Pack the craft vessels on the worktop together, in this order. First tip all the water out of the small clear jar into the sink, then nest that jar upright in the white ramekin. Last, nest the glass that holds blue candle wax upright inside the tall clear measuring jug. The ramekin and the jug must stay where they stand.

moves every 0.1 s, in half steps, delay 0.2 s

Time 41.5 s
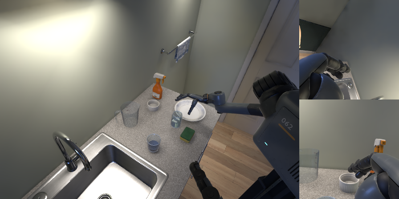C541 R563693453436573478442471576096t517487622i529606623m506607625r482607621e668634390 L513572275450534580571464560096t517513622i529394624m506393625r482393621e594606198

R517524502471522503500e504498495
R514518501479516503500
R510512501485510502500
R504508500491506501500
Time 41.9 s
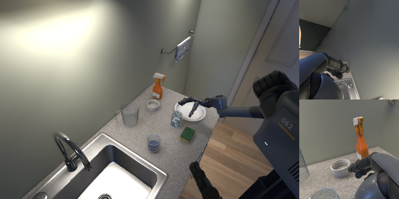C541 R567699453428564473459494591096t517487622i529606623m506607625r482607621e668634388 L513572275450534580571464560096t517513622i529394624m506393625r482393621e594606198

hold
hold
hold
R490506492t500504501i500496501m500495500r500495500
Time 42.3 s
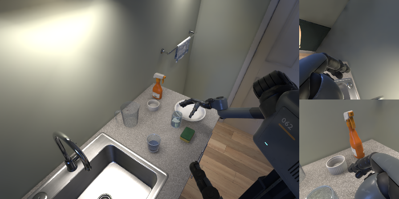C541 R569700453426561472464500593096t517487622i529606623m506607625r482607621e669634388 L513572275450534580571464560096t517513622i529394624m506393625r482393621e594606198

R478516483
R466522478i500496501m500495500r500495500
R462524474502500499500t500504501i500497500m500499500r500496500
R461520477t500509502i500496501m500499500
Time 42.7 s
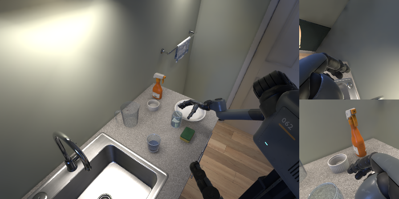C541 R566703450426561472464500593095t517491623i529602625m506603625r482602621e667635387 L513572275450534580571464560096t517513622i529394624m506393625r482393621e594606198

R464514482t500503500i500498500m500498500
R469510486t500505501i500498501
R472508488t500509501i500495501m500496500
R483504494t500498500i500500499m500499500
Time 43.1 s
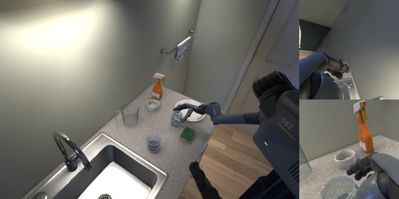C541 R557707446427562472464500593086t517497624i528599625m506601625r483599621e663640387 L513572275450534580571464560096t517513622i529394624m506393625r482393621e594606198

R495500499i500501499
hold
hold
Rt500501499i500497500m500497500r500498500
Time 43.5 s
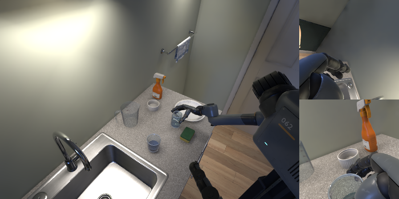C541 R554708444427562472464500593086t517496624i528598625m506599625r483599621e661642387 L513572275450534580571464560096t517513622i529394624m506393625r482393621e594606198

Rt500504500i499495500m500495500r500495500
Ri500495500m500495500
Rt500504500i500495500m500495500r500495500
Rt500504500i500495500m500495500r500495500
Ri499495500m500495500r500495500
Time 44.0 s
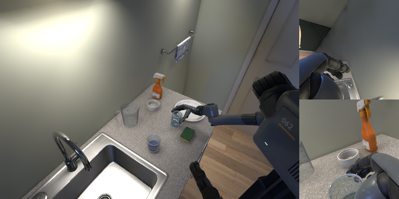C541 R554707444427562472464500593081t517498624i528594625m506596625r483596621e661642387 L513572275450534580571464560096t517513622i529394624m506393625r482393621e594606198

Rt500504500i500495500m500495500r500495500
Ri500495500m500495500r500495500
Rt500504500i500495500m500495500r500495500
Rt499503500i500500501m500501500r500495500
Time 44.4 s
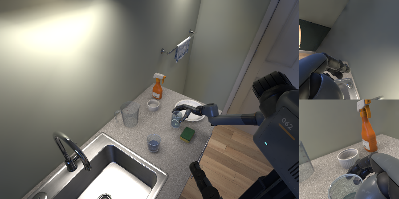C541 R554707444427562472464500593068t517503624i527587625m506589625r484589621e661642387 L513572275450534580571464560096t517513622i529394624m506393625r482393621e594606198

Rt499500500i500499500m500499500r501494500
Rt500513500i499492500m500496500
Rt501528497i499484498m500491499
Rt502538494i498479497m500489498r500495499
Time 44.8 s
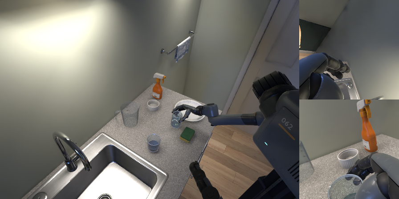C541 R554707444427562472464500593066t517504624i527585625m506587625r484583621e661642387 L513572275450534580571464560096t517513622i529394624m506393625r482393621e594606198

R500496500r500494499
R501478502t503538493i498479497m500487498
R500458500
R499448498
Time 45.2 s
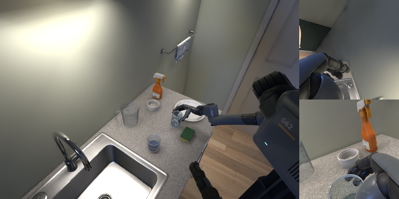C541 R554707444427562472464500593061t516507624i527583625m506586624r484582621e662642387 L513572275450534580571464560096t517513622i529394624m506393625r482393621e594606198

R502450499
R502466499
hold
hold
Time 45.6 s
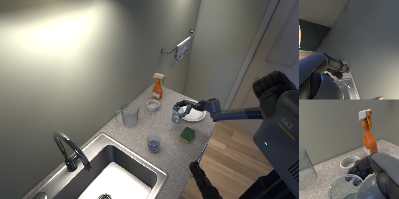C541 R554697445427562472464500593061t516507624i527583625m506586624r484582621e666635392 L513572275450534580571464560096t517513622i529394624m506393625r482393621e594606198

hold
R490484487
R481468472
R468452456
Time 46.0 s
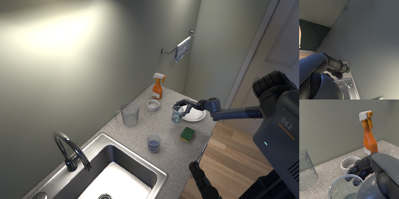C541 R554696444427562472465500594061t516507624i527583625m506586624r484582621e667634392 L513572275450534580571464560096t517513622i529394624m506393625r482393621e594606198

R459440445
R452434438e501466546
R448434435e493468555
R443454429e476494546
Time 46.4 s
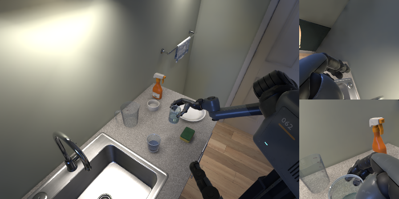C541 R546685434427562473465500594061t516507624i527583625m506586624r484582621e669629396 L513572275450534580571464560096t517513622i529394624m506393625r482393621e594606198

R438476421502498499500e460522535
R433488417503498498500e448540530
R433494417505498497500e436548526
R433496417507498496500e429554518
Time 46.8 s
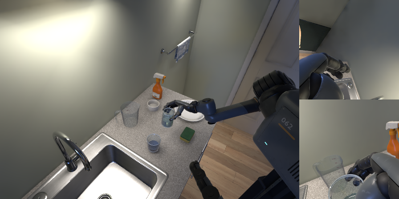C541 R532677418427563473464499593061t516507624i527583625m506586624r484582621e664628406 L513572275450534580571464560096t517513622i529394624m506393625r482393621e594606198

R433496417507498496500e422560509
R433496417507496496500t505538493e417560500
R433496417507496496500e412558491
R435498417507498496500e407556480
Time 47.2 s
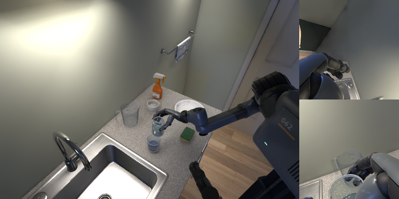C541 R517677400429566475463495593061t516507624i527583625m506586624r484582621e649640410 L513572275450534580571464560096t517513622i529394624m506393625r482393621e594606198

R435502417507498496500e407552471
R434508418507498496500e407546464
R434514418509498495500e408538457
R434520418510496494500e407532452
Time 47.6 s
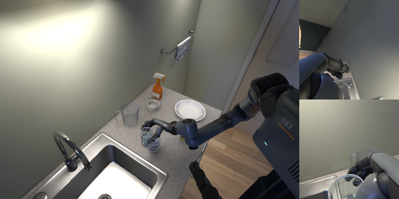C541 R502677382432570478461491592061t518507624i527583625m506585624r484581621e628653406 L513572275450534580571464560096t517513622i529394624m506393625r482393621e594606198

R438520421515494494500e410522453
R445516433523494491500e416512459
R454512446530492487500
R461512453531492486500
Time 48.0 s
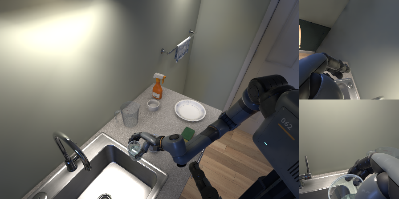C541 R487682364436575484458483589061t518507624i527583625m506585624r484581621e608660396 L513572275450534580571464560096t517513622i529394624m506393625r482393621e594606198

R463512457532492488500
R468510461534490487500
R473510465534490487500t502538493
R476512470533492490500
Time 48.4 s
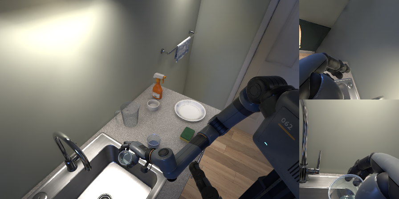C541 R478686354445583500450467580061t518507624i527583625m506585624r484581621e592660388 L513572275450534580571464560096t517513622i529394624m506393625r482393621e594606198

R478510471533492490500
R479510473535492489500
R480510474536490490500
R483508475534490492500
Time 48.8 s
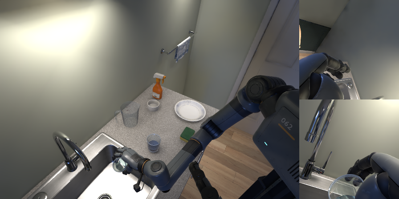C541 R473688348452585519442452566061t518507624i527583625m506585625r484581621e581658381 L513572275450534580571464560096t517513622i529394624m506393625r482393621e594606198

R487506478533492493500
R493502483531494494500
R496496489529494495500
R497492490526492494500t501538493i499479497r500495500
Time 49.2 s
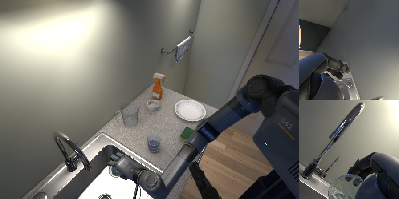C541 R469691344455581538435441548061t518507624i527583625m506585625r484581621e573656375 L513572275450534580571464560096t517513622i529394624m506393625r482393621e594606198

R499492491526492494500e483490498
R499492494527494496500
R499494494527494496500
R499494491529494497500
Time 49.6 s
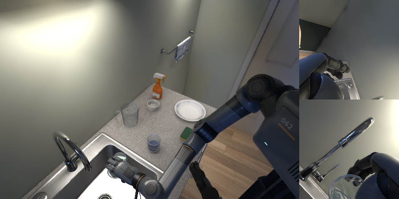C541 R469689343456573552430436531061t518507624i527583625m506585625r484581621e569654373 L513572275450534580571464560096t517513622i529394624m506393625r482393621e594606198

R501496490529494497500
R501496490529492497500
R499496491529492497500
R499496491529494497500
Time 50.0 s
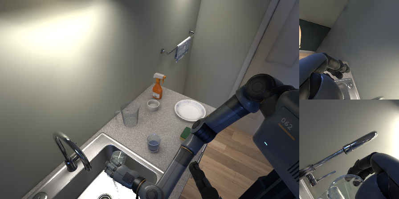C541 R468688341455561565427433513061t518507624i527583625m506585625r484581621e567652372 L513572275450534580571464560096t517513622i529394624m506393625r482393621e594606198

R499498491529494497500
R500498488531492498500
R500500488534492499500
R502500487534492499500t500538493i499479497
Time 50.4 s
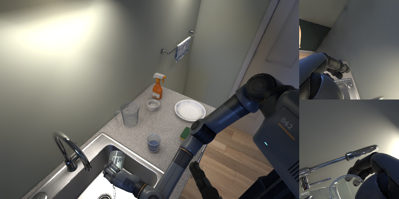C541 R468687340453549573426433497061t518507624i527583625m506585625r484581621e565651370 L513572275450534580571464560096t517513622i529394624m506393625r482393621e594606198

R503500489534492499500
R501502490535492500500
R501502490532492500500
R500500493525494499500
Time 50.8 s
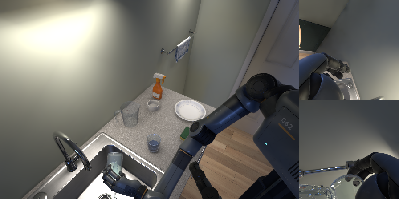C541 R468686337448526581426439472061t516507624i527583625m506585625r484581621e564650367 L513572275450534580571464560096t517513622i529394624m506393625r482393621e594606198

R501500495519496501500
hold
hold
R500498500500500500500
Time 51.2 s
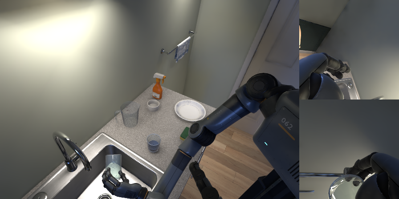C541 R468686336444512582428445459061t516507624i527583625m506585625r484581621e563649366 L513572275450534580571464560096t517513622i529394624m506393625r482393621e594606198

hold
hold
R499498503493502500500
R501498506486504499500
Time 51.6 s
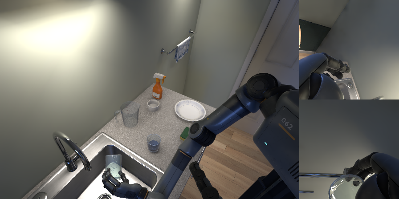C541 R468686336444512582428445459061t516507624i527583625m506585625r484581621e563649366 L513572275450534580571464560096t517513622i529394624m506393625r482393621e594606198

R501498509477506500500
R502498511470506501500
R502496511468508500500
R501496513465508500500
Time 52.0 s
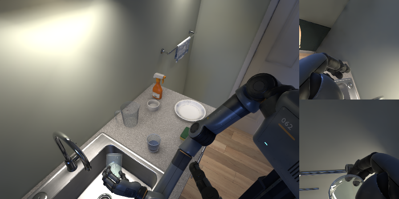C541 R468686337447523582426440469061t516507624i527583625m506585625r484581621e563649366 L513572275450534580571464560096t517513622i529394624m506393625r482393621e594606198

R502494520465510504500
R507494533467512507500
R515488554470512513500
R523482572473514518500t503538493i499479497r500495499
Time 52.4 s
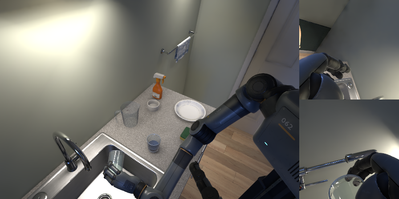C541 R468686341452543576426433492061t516507624i527583625m506585625r484581621e565651369 L513572275450534580571464560096t517513622i529394624m506393625r482393621e594606198

R526480584475516521500e523508563
R527480586475518521500e524506560
R529480585475518521500e530506555
R528480583475518521500
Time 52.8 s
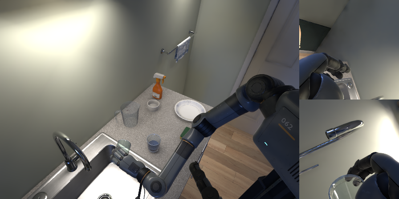C541 R473683357453553571436424514061t517507624i527583625m506585625r484581621e570653381 L513572275450534580571464560096t517513622i529394624m506393625r482393621e594606198

R528486583476518523500
R528492583476518523500
R526494584477516520500
R527496586477516520500
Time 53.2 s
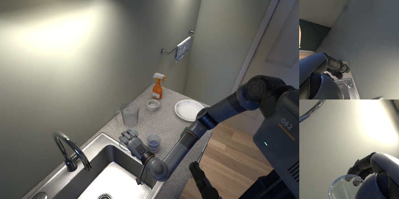C541 R479680375453559566453420538061t517507624i527583625m506585625r484581621e577654392 L513572275450534580571464560096t517513622i529394624m506393625r482393621e594606198

R529498585475518521500
R528500583475518521500e536496534
R528498583477518520500e535492533
R528498583475518521500e538494529
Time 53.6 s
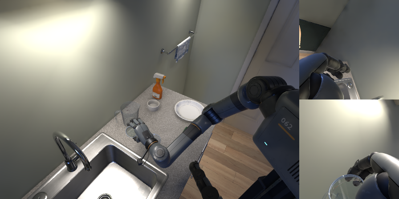C541 R485680394451563560472423558061t517507624i527583625m506585625r484581621e587654401 L513572275450534580571464560096t517513622i529394624m506393625r482393621e594606198

R528498583475518521500
R529498585475516521500
R529498585477516520500
R529498585477518520500
